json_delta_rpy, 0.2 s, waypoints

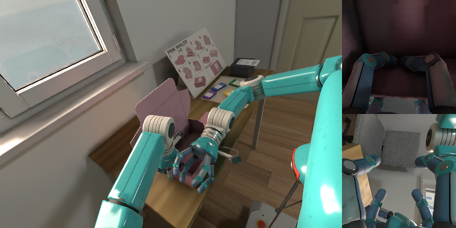R 374 176 857, 0 98 -22, 70 15 69, 68, tips 0 -43 123, 39 0 123, 0 39 123, -38 0 123. L 482 145 768, 7 1 -100, -71 -70 -6, 12, tips 0 12 119, 13 0 119, 0 -13 120, -12 0 120. Base. Camera 205 341 1273, 57 -55 -61, -78 -59 -20

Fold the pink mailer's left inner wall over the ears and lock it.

{"right": {"position": {"x": 0.0, "y": -0.4, "z": -19.2}, "rotation": {"roll": 0.1, "pitch": 0.3, "yaw": -0.9}, "grip": 0.51, "thumb": {"thumb_x": 0.0, "thumb_y": 2.8, "thumb_z": 0.1}, "index": {"index_x": 0.8, "index_y": 0.0, "index_z": 0.5}, "middle": {"middle_x": 0.0, "middle_y": 0.6, "middle_z": 0.5}, "ring": {"ring_x": -3.7, "ring_y": 0.0, "ring_z": 0.8}}, "left": {"position": {"x": 0.2, "y": -0.2, "z": -0.5}, "rotation": {"roll": -0.5, "pitch": 0.3, "yaw": 0.0}, "grip": 0.00, "thumb": {"thumb_x": 0.0, "thumb_y": -12.3, "thumb_z": -7.5}, "index": {"index_x": -22.0, "index_y": 2.0, "index_z": -15.0}, "middle": {"middle_x": 0.0, "middle_y": 23.0, "middle_z": -16.0}, "ring": {"ring_x": 20.8, "ring_y": 2.0, "ring_z": -14.1}}}
